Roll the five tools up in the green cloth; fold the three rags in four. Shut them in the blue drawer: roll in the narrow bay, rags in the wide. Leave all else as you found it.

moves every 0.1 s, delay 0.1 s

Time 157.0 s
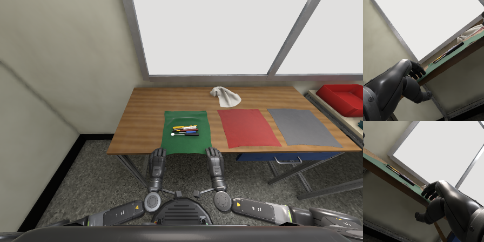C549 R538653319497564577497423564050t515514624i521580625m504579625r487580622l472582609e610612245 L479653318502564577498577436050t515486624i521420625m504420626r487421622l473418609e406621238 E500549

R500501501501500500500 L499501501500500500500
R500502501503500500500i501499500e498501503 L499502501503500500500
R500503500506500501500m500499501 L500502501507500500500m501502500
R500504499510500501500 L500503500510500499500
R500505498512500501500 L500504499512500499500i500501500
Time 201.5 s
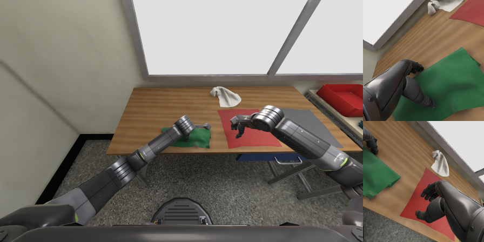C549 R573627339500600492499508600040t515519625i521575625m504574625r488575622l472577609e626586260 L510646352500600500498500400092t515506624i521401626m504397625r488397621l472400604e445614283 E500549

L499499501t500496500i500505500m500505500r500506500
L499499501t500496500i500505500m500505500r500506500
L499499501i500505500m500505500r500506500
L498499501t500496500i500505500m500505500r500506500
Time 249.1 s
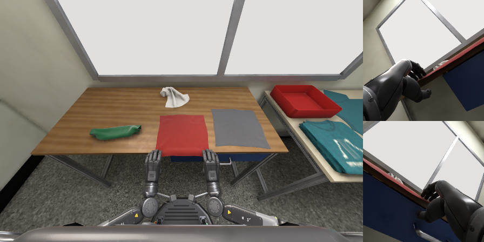C549 R533653318497547588498412547040t515519625i521575625m504575625r488575622l472577609e601620236 L473653318503547588499588453040t515480624i521425625m504426625r487425622l473423609e409623225 E500549

Ri500499500 Lm500501500
L500501502
hold
R500500502t500505500i500496500m500496500r500496500l500496500 L500499502t500497500i500504500m500504500r500505500l500503500
R500497502t500506500i500495500m500495500r500495500l500495500 L500496502t500496500i500505500r500506500l500504500
R500493503m500495500r500495500l500495500 L500493502t500496500i500505500m500505500r500506500l500504500
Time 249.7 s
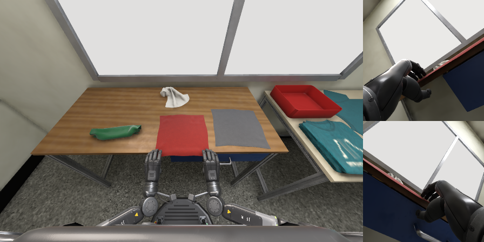C549 R533653319497547588498412547037t515522625i521574625m504574625r488573622l472575609e601620236 L473653318503547588499588453037t515479624i521427625m504427625r487428622l473425609e409623226 E500549

R500492502t500505500i500495500m500495500r500495500l500495500 L500492502t500496500i500505500m500505500r500506500l500505500
R499491502t500505500i500495500m500495500r500495500l500495500 L500491502t500497500i500505500m500504500r500506500l500505500
R499491502i500495500m500495500r500495500l500495500 L501490502t500497500i500505500m500504500r500506500l500505500
R500491502t500505500i500495500m500495500r500495500l500495500 L500491502t500497500i500505500m500505500r500506500l500505500
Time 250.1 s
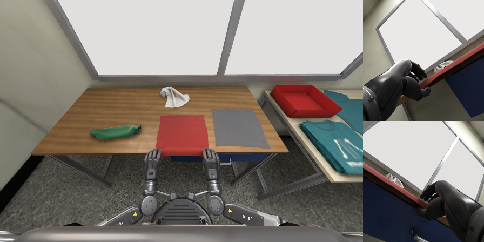C549 R533649319497547588498412547024t515528625i521567625m504567625r488566622l472568609e602619236 L473649319503547588499588453027t515475624i521433625m504433625r487435622l472431609e408623225 E500549

R500491502t500504500i500495500m500495500r500495500l500495500 L500491503t500496500i500505500r500506500l500505500
R499492502t500505500i500495500m500495500r500495500l500495500 L500492503t500496500i500505500m500505500r500506500l500505500
R499495502t500505500i500495500m500495500r500495500l500495500 Lt500496500i500505500m500505500r500506499l500506500
Rt500505500i500495500m500495500r500495500l500495500 Lt500496500i500505500m500505500r500506499l500506500
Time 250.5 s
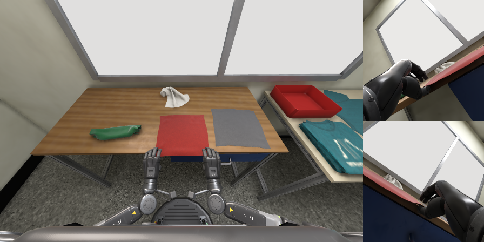C549 R533646320497547588498412547012t515533625i521561625m504561625r488560622l472562609e603619236 L473646320503547588499588453017t516470624i521439626m504438625r487443622l472437609e408622225 E500549

Rt500505500i500495500m500495500r500495500l500495500 Lt499496500i500506500m500505500r500506500l500506500
Rt500505500i500494500m500495500r500495500l501494500 Lt499496500i500506500m500505500r500505500l500506500
Rt500505500i500494500m500495500r500495500l501494500 Lt500496500i500506500m500505500r500505500l500506500
Rt499506500i500494500m500495500r500495500l500494500 Lt500495500i500506499m500505500r500504500l500506500
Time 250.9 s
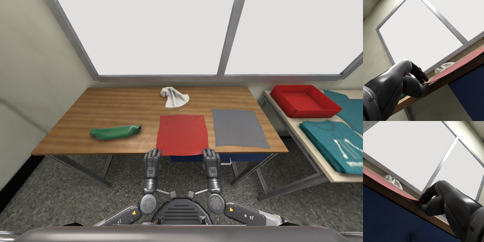C549 R533646320497547588498412547000t516539625i521555626m504555626r487554622l472555609e603619236 L473646319503547588499588453005t515466624i521446626m504445625r487450622l472445610e408622225 E500549

Rt499507500i500493499m500495500r500495500l500495500 Lt500495500i500506498m500505500l501505500
Rt500507499i500493498m500494500r500495500 Lt500495500m500505500
Rt501509497i500493498m500497499 Lt500494500m500505500
Rt502520493i499488495m500493496 Lt500493500
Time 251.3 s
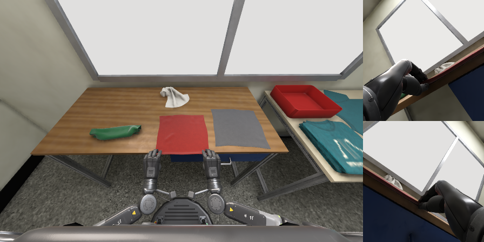C549 R533646320497547588498412547000t515539626i521552626m504550627r487548622l472549609e603619236 L473646319503547588499588453000t515463625i522449626m504450626r487453622l473451610e408622225 E500549

Rt503529489i498484493m501492495 Lt501491497m500503498
Rt503529489m501492496 Lt502482493i498509497m500505497
Lt503475489i498514495m501508496
Lt503474489
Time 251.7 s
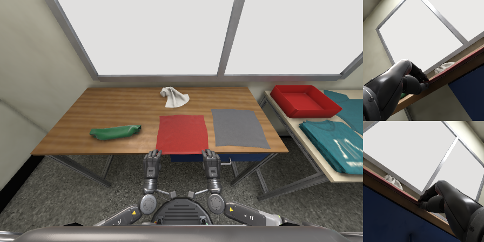C549 R533646320497547588498412547000t515542626i523551626m504550626r487547622l472549609e603619236 L473646319503547588499588453000t514462625i521448626m504452626r487453622l473451610e408622225 E500549

Lt503475490
Li498514494
Li497514494m500507496
R500496501498500500500 L500497501498500500500t502475490
R500492501497500500500 L500492501497500500500
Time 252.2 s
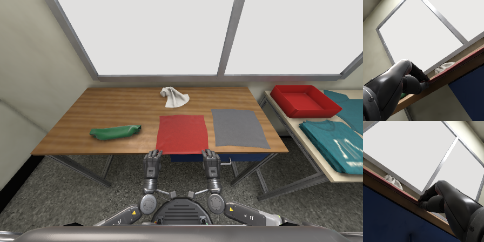C549 R533646320497547588498412547000t515542626i523551626m504550626r487547622l472549609e603619236 L473646319503547588499588453000t515460625i524450626m504452626r487453622l473451610e408622225 E500549

R501487503496500500500 L499487503496500501500
R501483506495500500500 L499483506495500501500
R501480511492501500500e507495507 L499480511491499501500
R501478516488501500500 L498478515488499501500
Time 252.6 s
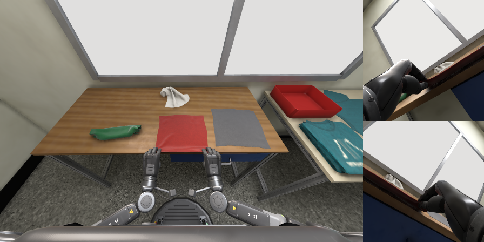C549 R533641321496552585498415552000t515543626i523551626m504550626r487547622l472549609e605618236 L473641320503552585498585448000t513459625i519448626m503452626r487453622l473451610e407622224 E500549

R501477519486500499500 L498477519486500500500
R501476521486500499500 L499476521486500500500
R501477523486500499500 L499476523486500501500
R500478525486500499500 L499478524486500501500
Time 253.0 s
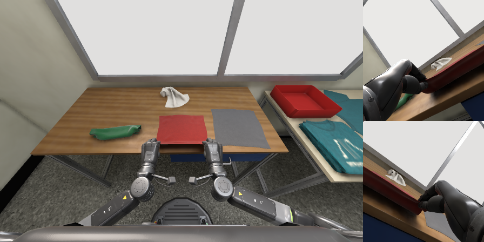C549 R533632327497567574498426567000t516543626i523552626m504550626r487547622l472549609e607616242 L473632327502567574498574433000t514459625i519447626m503452626r487453622l473451610e407622228 E500549

R500481527485500499500 L499481527485500501500e503499543
R501483528484500499500 L499484528484500501500e505496547
R501485529484500499500 L499485529484500501500e507494548
R501488531484501499500 L499488530484500500500e509492548
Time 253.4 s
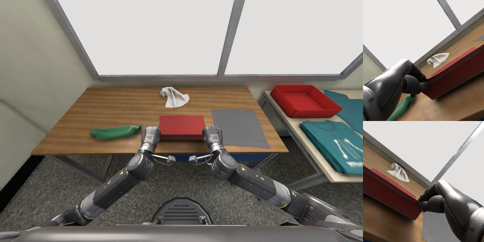C549 R533625337497582558497442581000t516543625i523552626m504550626r487547622l472549609e605614255 L473625337502582558497558419000t514459625i519447626m503452626r487453622l473451610e409622245 E500549

R501491531484501499500 L499491531484499500500
R501493531484500499500 L498493531484499501500
R501495532484500499500e488484536 L498495531484500501500
R501498532484500499500e487484535 L498498531484500501500
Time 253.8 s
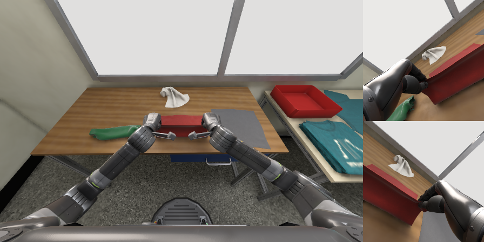C549 R533622349498593537497463593000t516543625i523552626m504550626r487547622l472549609e600609270 L473622348501593538497538407000t514459625i519447626m503451626r487453622l473451610e414619263 E500549

R501502532484500499500e485485532 L498501531484500501500
R501505530484501499500 L499505530484500501500
R501506530484501499500 L498507530484499501500
R501509529485500499500 L498509529484499500500
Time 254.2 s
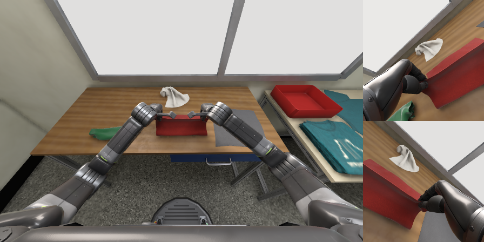C549 R532623361499599515496485599000t516543625i523552626m504550626r487547622l472549609e594603283 L473623360500599515496515401000t514459625i519447626m503451626r487453622l473451610e421612279 E500549

R502511528485500499500 L498511528485500500500
R502513527485501499500 L498513527485500501500
R501515525487501499500 L498515525487499501500
R501518523489500499500 L498517523490499501500
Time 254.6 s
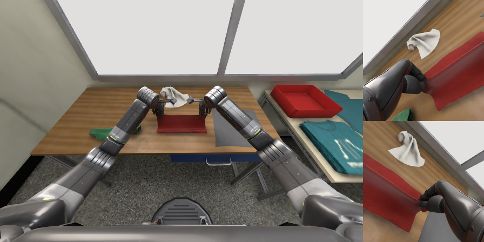C549 R532628372500600492496508600000t516543625i523552626m504550626r487547622l472549609e584597294 L473628371500600491496491400000t514459625i519447626m503451626r487453622l473451610e429604290 E500549

R502520521491500499500 L498520521491500501500
R502521519492501499500 L498521519491500501500
R502520516493501499500 L498519516493499501500
R502517514494500499500 L498516513494499501500
